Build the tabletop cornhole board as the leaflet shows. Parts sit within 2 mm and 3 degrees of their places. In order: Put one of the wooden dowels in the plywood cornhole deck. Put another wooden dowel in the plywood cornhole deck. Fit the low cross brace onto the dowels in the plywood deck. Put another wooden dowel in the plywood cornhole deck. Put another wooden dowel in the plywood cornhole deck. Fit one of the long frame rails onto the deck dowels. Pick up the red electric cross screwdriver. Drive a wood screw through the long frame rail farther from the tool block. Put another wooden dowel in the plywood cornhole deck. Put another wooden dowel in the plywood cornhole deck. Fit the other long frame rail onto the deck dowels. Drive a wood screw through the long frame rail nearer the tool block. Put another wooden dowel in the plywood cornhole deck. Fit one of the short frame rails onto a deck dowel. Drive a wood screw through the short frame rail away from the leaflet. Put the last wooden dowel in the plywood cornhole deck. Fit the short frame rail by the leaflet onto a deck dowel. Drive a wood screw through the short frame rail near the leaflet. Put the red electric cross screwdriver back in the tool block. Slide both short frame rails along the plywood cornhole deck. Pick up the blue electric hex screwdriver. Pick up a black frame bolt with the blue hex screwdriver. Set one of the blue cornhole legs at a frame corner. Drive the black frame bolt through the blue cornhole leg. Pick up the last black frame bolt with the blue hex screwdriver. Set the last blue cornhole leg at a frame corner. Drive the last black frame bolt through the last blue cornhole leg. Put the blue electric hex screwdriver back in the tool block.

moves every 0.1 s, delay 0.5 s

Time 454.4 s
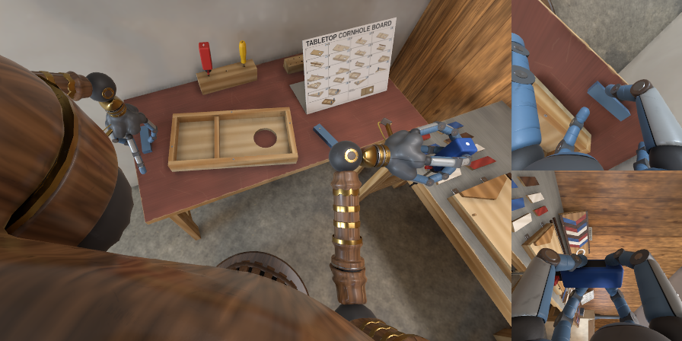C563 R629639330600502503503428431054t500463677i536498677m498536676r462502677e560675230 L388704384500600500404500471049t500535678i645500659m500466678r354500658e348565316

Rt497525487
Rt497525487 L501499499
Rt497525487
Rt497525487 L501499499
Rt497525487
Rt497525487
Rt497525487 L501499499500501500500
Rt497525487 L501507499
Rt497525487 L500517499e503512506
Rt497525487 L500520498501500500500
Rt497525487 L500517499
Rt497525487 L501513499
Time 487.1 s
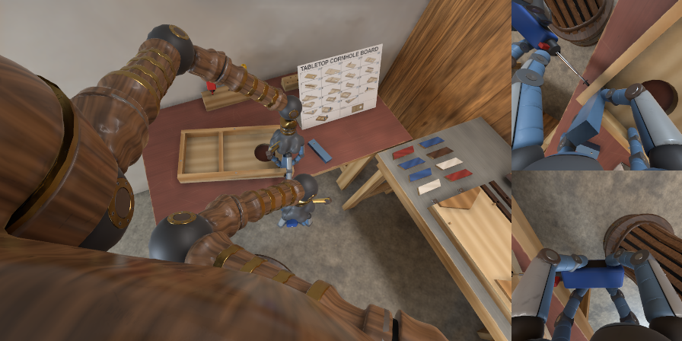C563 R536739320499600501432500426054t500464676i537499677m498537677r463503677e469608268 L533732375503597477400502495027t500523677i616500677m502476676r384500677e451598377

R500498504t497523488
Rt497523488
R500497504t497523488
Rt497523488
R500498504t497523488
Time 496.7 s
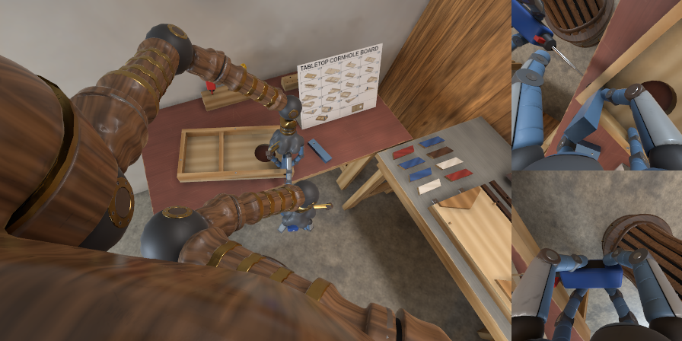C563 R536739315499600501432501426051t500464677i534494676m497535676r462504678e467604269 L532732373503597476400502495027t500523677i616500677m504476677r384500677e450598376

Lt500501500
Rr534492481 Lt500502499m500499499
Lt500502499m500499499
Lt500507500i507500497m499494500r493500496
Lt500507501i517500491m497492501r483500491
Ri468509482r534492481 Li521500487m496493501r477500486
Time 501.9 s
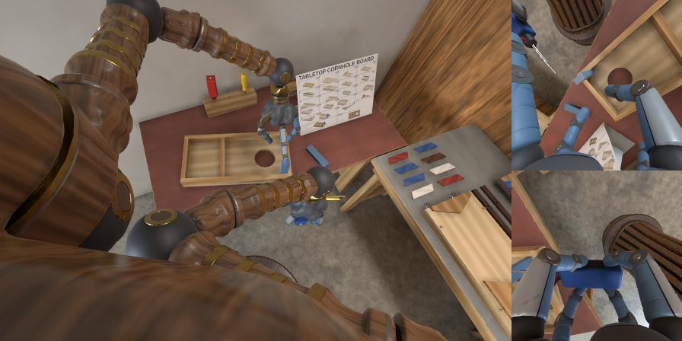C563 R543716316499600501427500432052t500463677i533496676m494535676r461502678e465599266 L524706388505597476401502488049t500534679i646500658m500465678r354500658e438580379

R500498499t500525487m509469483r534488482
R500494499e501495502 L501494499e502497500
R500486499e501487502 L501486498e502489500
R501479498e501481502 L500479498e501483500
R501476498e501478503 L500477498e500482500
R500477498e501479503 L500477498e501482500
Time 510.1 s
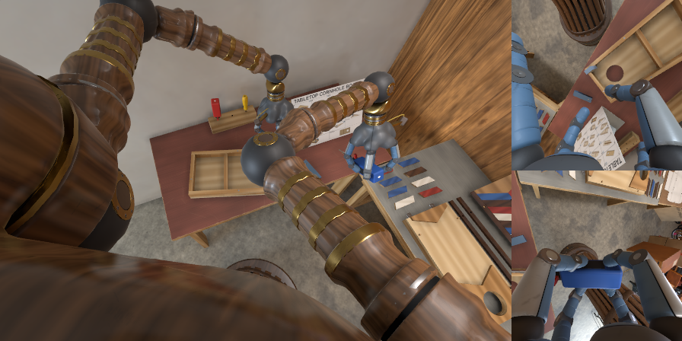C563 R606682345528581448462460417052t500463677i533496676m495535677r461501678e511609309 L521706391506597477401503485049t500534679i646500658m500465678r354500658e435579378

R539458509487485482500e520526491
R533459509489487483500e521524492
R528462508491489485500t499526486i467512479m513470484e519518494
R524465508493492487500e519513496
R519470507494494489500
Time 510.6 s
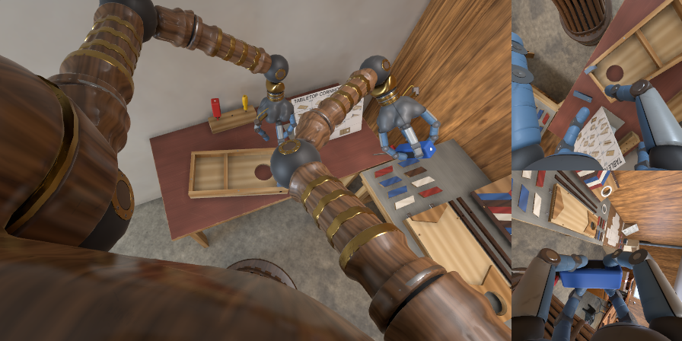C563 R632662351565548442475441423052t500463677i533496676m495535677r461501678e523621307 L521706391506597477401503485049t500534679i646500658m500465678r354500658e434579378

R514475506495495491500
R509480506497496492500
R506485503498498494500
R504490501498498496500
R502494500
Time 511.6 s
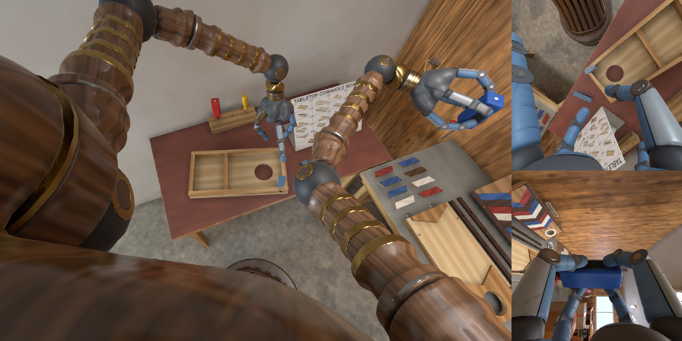C563 R653631361589504454469433433052t500463676i533496676m495535677r461501678e535632303 L521706391506597477401503485049t500534679i646500658m500465678r354500658e434579378

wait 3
R501499497
Rt499526486m514470484
R502497497
R504496497e510498504
R505495497500501500500e512498505
R507495496
R508493496500501500500
R510492495500501500500
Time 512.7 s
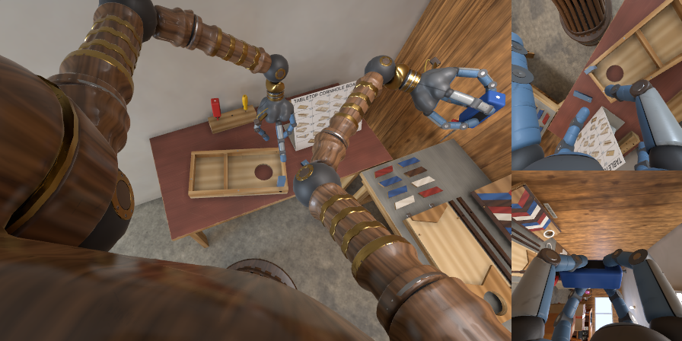C563 R654631361589504455469433432052t500463676i533496676m495535677r461501678e535632303 L521706391506597477401503485049t500534679i646500658m500465678r354500658e434579378

R511491495500501500500e515496506
R513489495500502500500e518496506
R514488494500502500500e517495508
R516487494500502500500e517495508
R517486494e519496507
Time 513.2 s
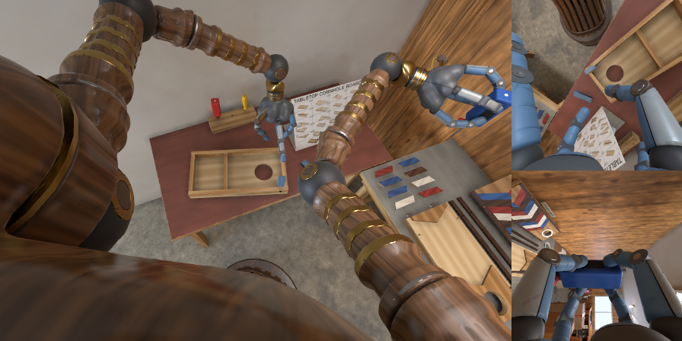C563 R657628360588504453467433433052t500463676i533496676m495535677r461501678e538632304 L521706391506597477401503485049t500534679i646500658m500465678r354500658e434579378

R518484493500502500500e521495506
R519483491e521494508
R521483491500502500500e521493507
R522481491500502499500e524493507
R523480490500502499500e525493506
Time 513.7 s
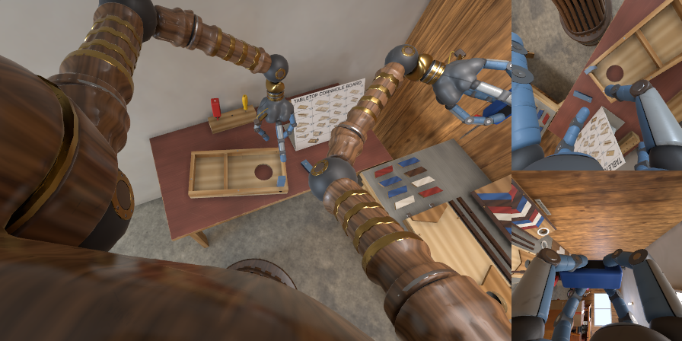C563 R665622358587504450465433434052t500463676i533496676m495535677r461501678e546631306 L521706391506597477401503485049t500534679i646500658m500465678r354500658e434579378

R524479489500502500500e526494506
R525478488500502500500e527493505
R525477487e528494504
R525476486500501500500e529493504
R526476485500502500500t499526486i467513479m515470484r532485484e530492503
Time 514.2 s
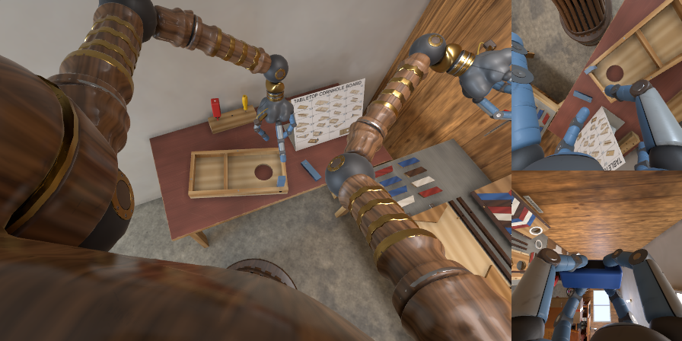C563 R677612354584504446462433436052t500463676i533496676m495535677r461501678e556630308 L521706391506597477401503485049t500534679i646500658m500465678r354500658e434579378

R527474485e531492502
R528474484500501499500e531492501
R527473483e532492500
R527472482500501500500e533491498
R527471481e533491497
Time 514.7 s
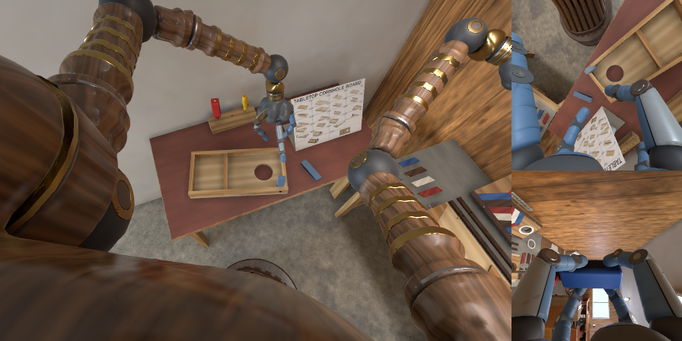C563 R690600348582504443460433438052t500463676i533496676m495535677r461501678e570628309 L520706391506597477401503485049t500534679i646500658m500465678r354500658e434579378

R526471481e533491496
R525471481e533491495
R525470480e534491493
R525470479e533490492
R524471478500499499500e533490490
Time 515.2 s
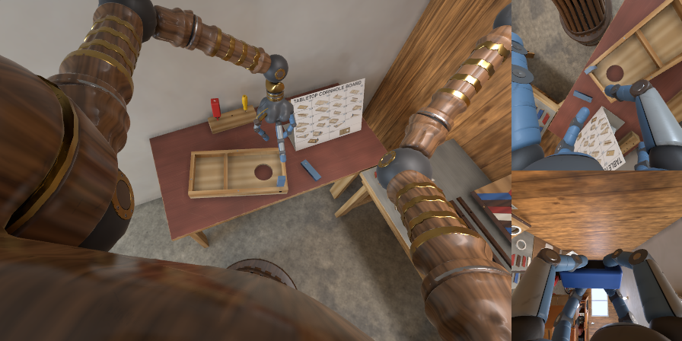C563 R706585339581504441459433438052t500464676i533496676m495535677r461501678e586625308 L520706391506597477401503485049t500534679i646500658m500465678r354500658e433579378

R522471478e533490489
R521471478500498500500e533490488
R521472479e533490486
R520472478500498499500e533489485
R519473478500498499500t499526486e532489483
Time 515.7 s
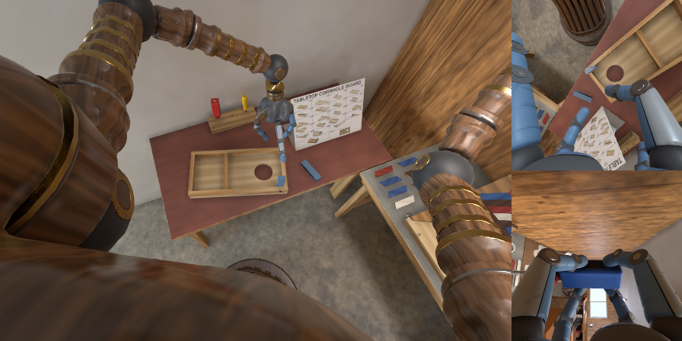C563 R721568328581504442459433438052t500464676i533496676m495535677r461501678e604621303 L520706391506597477401502485049t500534679i646500658m500465678r354500658e433579378

R517474478500498500500t499526486e531488482
R516476479500497500500t499526485e530488481
R516477479500497500500t499526485m516470484e529488480
R515479479500497500500t499526486e529488479
R514480479500497499500e528488477
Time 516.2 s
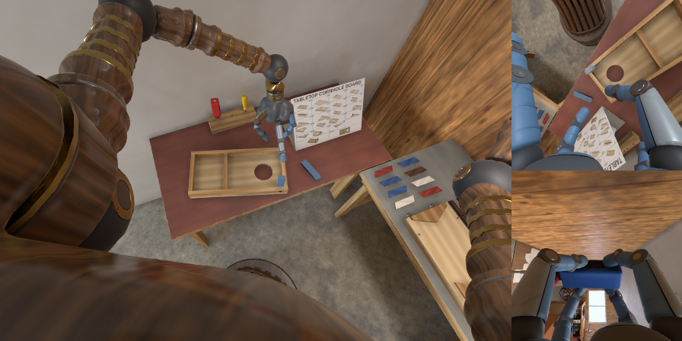C563 R732553317583504444461433437052t500464676i533496676m495535677r461501678e621617294 L520706391506597477401502485049t500534679i646500658m500465678r354500658e433579379

R513481480500497499500e526487477
R512483480500497500500e525487476
R512486480t499526486e524487475
R511487481500498500500t499526486e523487474
R510489481500497500500t499526486e521488473
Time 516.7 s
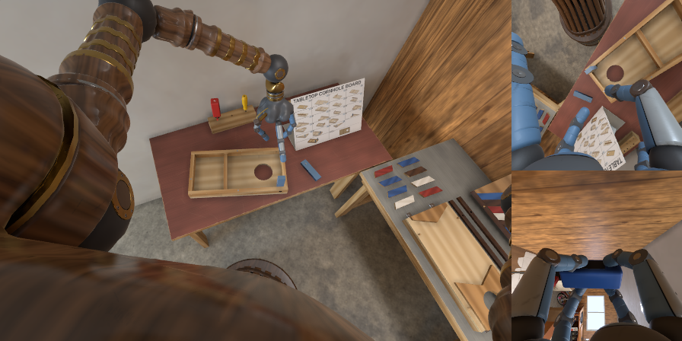C563 R741543308585504448464433435052t500464676i533496676m495535677r461502678e637612281 L520706391506597477401502485049t500534679i646500658m500465678r354500658e433579379

R510492481500497500500t499526486e519489473
R510494481500498500500t499526486i466513478e517490473
R510497482500498500500t499526486e515491473
R509498482500498500500t499526486e514490473
R509501481500498500500t499526486e512493471
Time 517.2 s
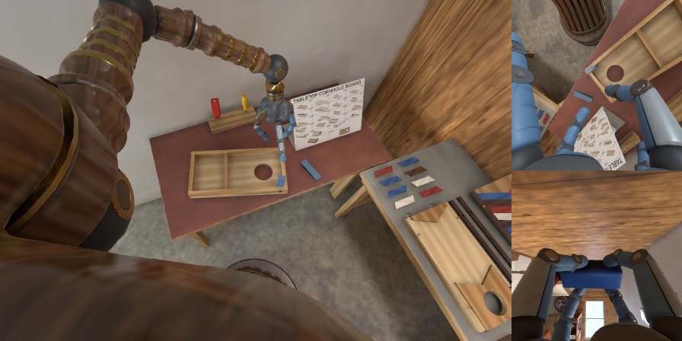C563 R749536298588504452467433434052t500464676i533496676m495535677r461502678e650606265 L520706391506597477401502485049t500534679i646500658m500465678r354500658e433579379

R509504481t499526486e511493472
R509505481500499500500t499526486e509494474
R508506481t499526486e507495475
R507508481501499500500t499526486e506496475
R507510481t499526486e505497476
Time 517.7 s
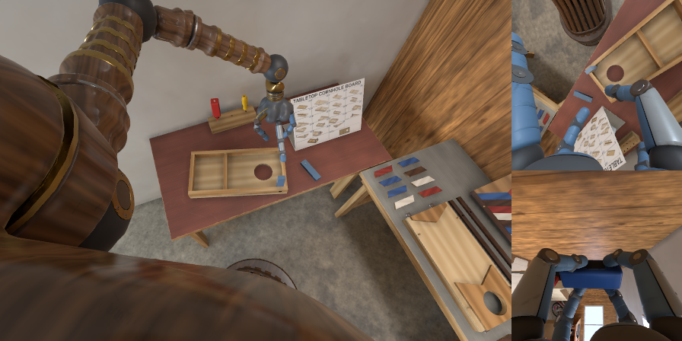C563 R755536288589504455469433433052t500464676i533496676m495535677r461502678e659602248 L520706391506597477401502485049t500534679i646500658m500465678r354500658e433579379

R507512481500499500500t499526486e504498477
R506512481t499526486e503498478
R505512481t499526486e502498479
R505513482t499526486e501499481
R504513482t499526486e501499483
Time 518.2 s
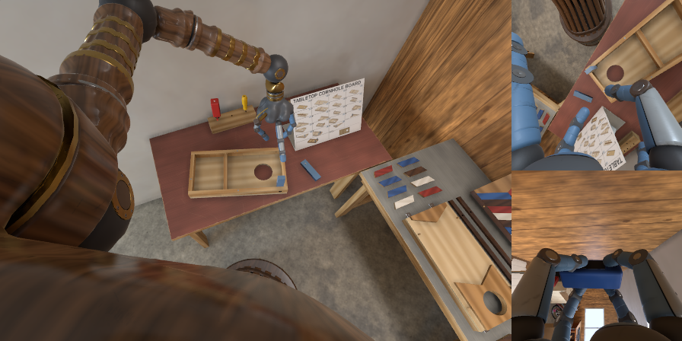C563 R761542278590504456470433432052t500464676i533496676m495535677r461502678e663600231 L520706391506597477401502485049t500534679i646500658m500465678r354500658e433579379

R503513483500501500500t499526486e500500484
R502512483t499525486e500500486
R502511484t499525486i466514478e500500487
R502511485t499526486e499500488
R501510486t499526486e499500491
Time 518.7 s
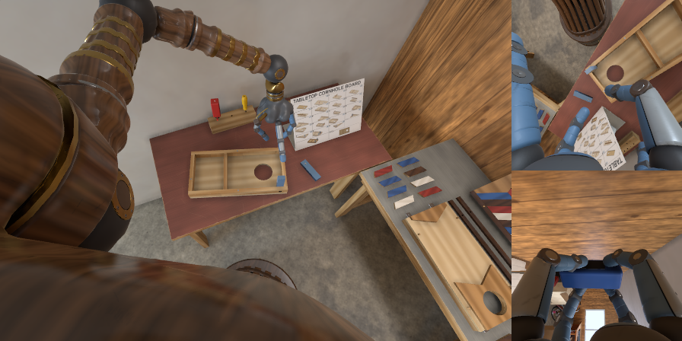C563 R766551269590504457470433432052t500464676i533496676m495535677r461502678e663601217 L520706391506597477401502485049t500534679i646500658m500465678r354500658e433579379

R500509487500501500500t499525486e499500492
R500508488t499525486e500500494
R499507490t499525486e500500495
R499505492t498525486e500500497
R499504493t498525486e500499499
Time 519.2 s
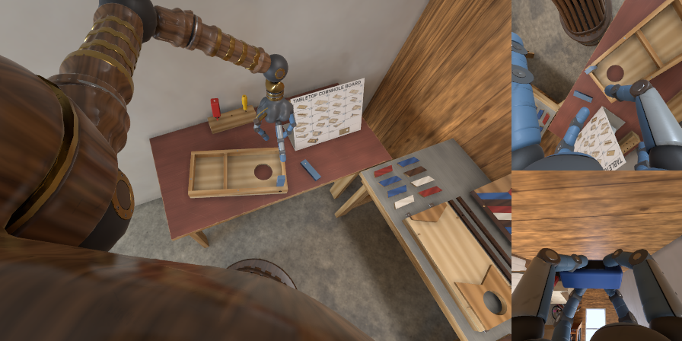C563 R768558260590504456469433432052t500464676i533496676m495535677r461502678e662602207 L520706391506597477401502485049t500534679i646500658m500465678r354500658e433579379

R498503494t498525486e500499500
R498501495501501500500t498525486e501498502
Rt498525486
R497498499500500500500t498525486r532486484
Rt498525486m517469483
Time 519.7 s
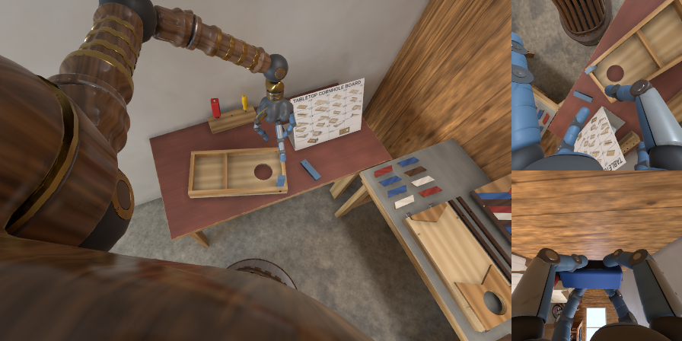C563 R769563256589504455469433433052t500464676i533496676m495535677r461502678e661603202 L520706392506597477401502485049t500534679i646500658m500465678r354500658e433579380

Rt498525486
Rt498525486
Rt498525486
Rt498525486
R497497499t498525486
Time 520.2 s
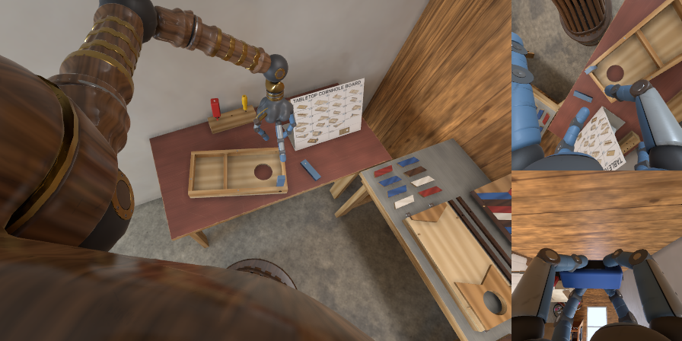C563 R769564255589504455469433433052t500464676i533496676m495535677r461502678e661603201 L520706391506597477401502485049t500534679i646500658m500465678r354500658e433579379

R495497500t498525486
R495497500t498525487
Rt498525487
Rt498525487
Rt498525487
Rt498525487
Rt498525487 B500501504
Rt498525487 B501502511
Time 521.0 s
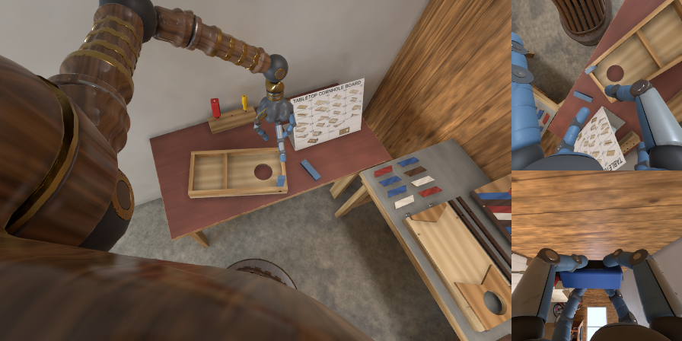C563 R768564255589504455469433433052t500464676i533496676m495535677r461502678e661603202 L520706391506597477401502485049t500534679i646500658m500465678r354500658e433579379

Rt498525487 B503504520
Rt498525487 B504506529
R495496503t498525487 B504508538
Rt498525487 B505509546
Rt498525487 B506510554
Rt498525487 L498499498500500500500 B507512560
Rt498525487 B507513565
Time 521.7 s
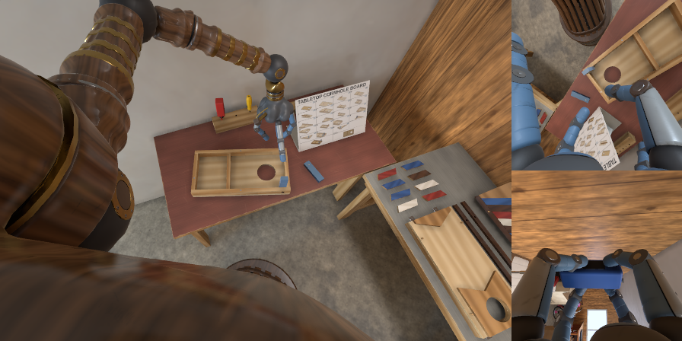C563 R768564255589504455469433432052t500464676i533496676m495535677r461502678e660603206 L519706392505597477401502485049t500534679i646500658m500465678r354500658e430579380

Rt498525487 L498499499 B508514570
Rt498525487 B508514574
Rt498525487 B508515577
Rt498525487 B508516579
Rt498525487 B509516579
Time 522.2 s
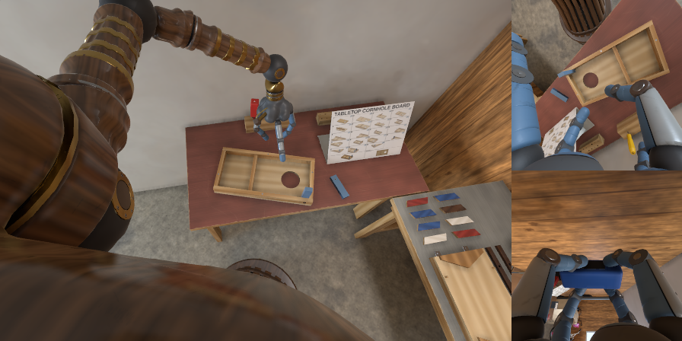C563 R768563255589504455469433433052t500464676i533496676m495535677r461502678e661603207 L520706392505597477401502485049t500534679i646500658m500465678r354500658e428579379

Rt498525487 B509515578
Rt498525487 B508515577
Rt498525487 B508515574
Rt498525487 B508514570
Rt498525487 B507513565
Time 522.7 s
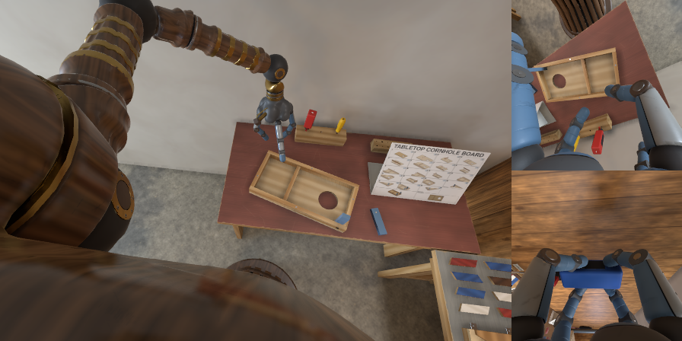C563 R768564255589504455469433433052t500464676i533496676m495535677r461502678e661603207 L519706391505597477401502485049t500534679i646500658m500465678r354500658e427579378

Rt498525487 B506512559
Rt498525487 B506510553
Rt498525487 B505508546
Rt498525487 B504507538
Rt498525487i466515477 B503506529
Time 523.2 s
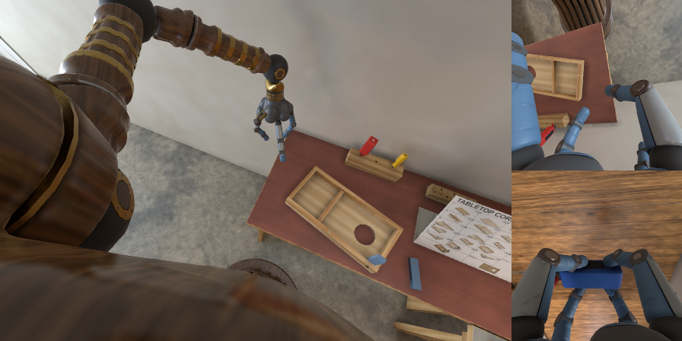C563 R768563254589504454468433433052t500464676i533496676m495535677r461502678e661603206 L520706391505597477401502485049t500534679i646500658m500465678r354500658e429579378

Rt498525487 B502504520
Rt498525487 B501502511
Rt498525487r532486485
Rt498525487
Rt498525487
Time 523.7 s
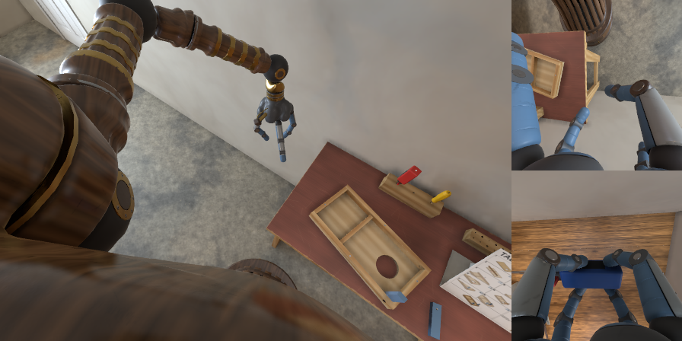C563 R769563254589504454468433433052t500464676i533496676m495535677r461502678e661603203 L520706391506597477401502485049t500534679i646500658m500465678r354500658e432579378

Rt498525487
Rt498525487r532486484
Rt498525487m518469483
Rt498525487
Rt498525487
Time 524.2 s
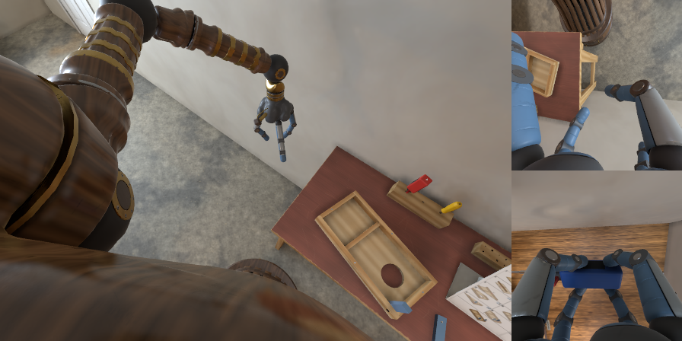C563 R769563254589504454469433432052t500464676i533496675m495535677r460502678e661603201 L520706391505597477401502485049t500534679i646500658m500465678r354500658e433579380

Rt498525487
Rt498525487
R498499499t498525487 L498500499
R497501500t498525487e501502505 L498503499e504506500
R496504500t498525487e501506505 L498507500e504510500
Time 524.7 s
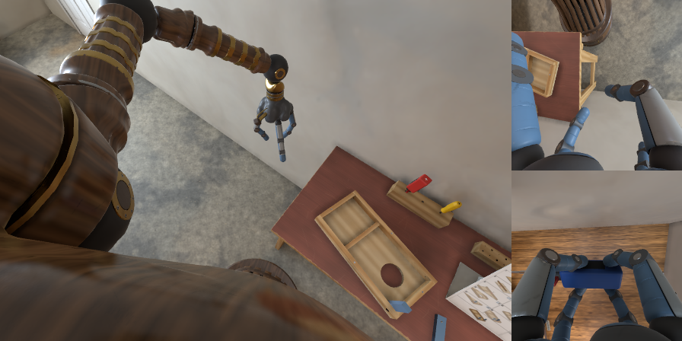C563 R768563255589504455469433433052t500464676i533496675m495535677r461502678e661603201 L520706391505597477401502485049t500534679i646500658m500465678r354500658e433579379

R497508500t498525487e501510504 L498510500e504514500
R498512499t498525487e502513504 L498513499e503517500
R498516499t498525487e502517504 L498517499e503521500
R497519498t498525487e501520504 L499520499e504524500
R497521499t498525487e500522504 L499523499e505526500
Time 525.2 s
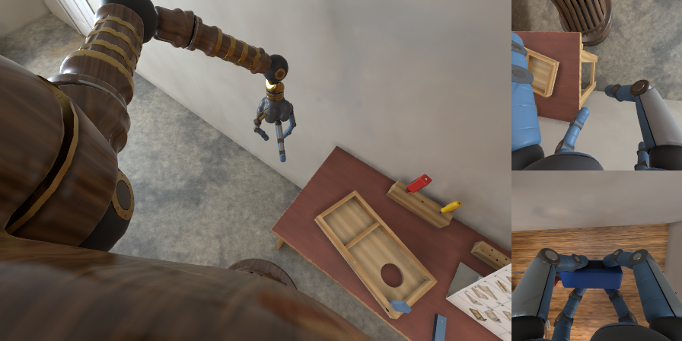C563 R768564255589504455469433432052t500464676i533496675m495535677r461502678e661604202 L520707392505597477401502485049t500534679i646500658m500465678r354500658e433580380

R498523499t498525487e500523504 L498525499e505527500
R498522499t498525487e500522504 L498523499e504526500
R497518499t498525487e501520504 L498520499e504523500
R497518499t498525487e501520504 L498520500e504523500
R497519499t498525487e501520504 L498520499e504524500
